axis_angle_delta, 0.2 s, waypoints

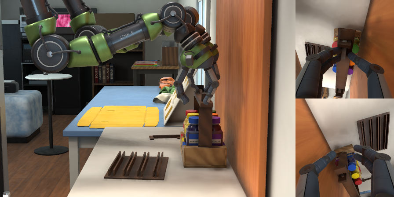R 580 -182 223, -1 2 -100, -97 25 1, 41, tips 0 -30 146, 12 28 147, -12 28 147. L 619 71 220, -8 -3 -100, 100 1 -8, 15, tips 0 16 145, 12 -16 146, -12 -15 146. Base. Camera 475 -1487 425, -2 99 -15, 100 2 0

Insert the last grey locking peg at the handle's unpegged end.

right position: 0.0 0.0 0.0; gripper: 4.0; thumb: 0.0 0.0 0.0; index: 0.0 0.0 0.0; middle: 0.0 0.0 0.0
left position: -0.6 -2.2 0.1; rotation: 0.58 -0.81 -0.12 3.0; gripper: 1.5; thumb: 0.0 0.0 0.0; index: 0.0 0.1 0.0; middle: 0.0 0.0 0.0
base: 0.0 0.1 0.0
